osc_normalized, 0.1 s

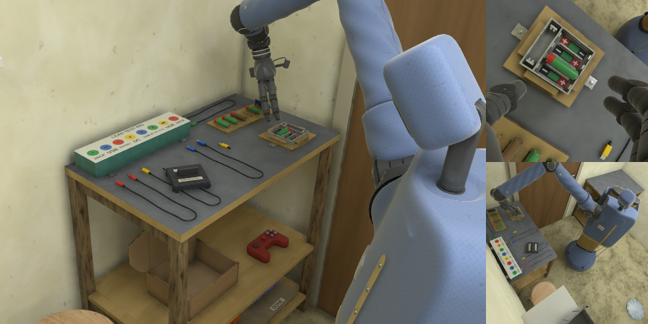R 436 -908 97, -32 16 -93, -6 98 18, 105, tips 0 -65 176, 15 62 178, -15 62 178. Base. Camera 257 765 858, 14 -86 -50, -98 -19 6

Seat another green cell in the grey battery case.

[0.033, -0.060, 0.011, -0.008, 0.028, 0.111, -0.37, 0.000, 0.000, 0.000, 0.000, 0.000, 0.000, 0.000, 0.000, 0.000, 0.000, 0.000, 0.000]
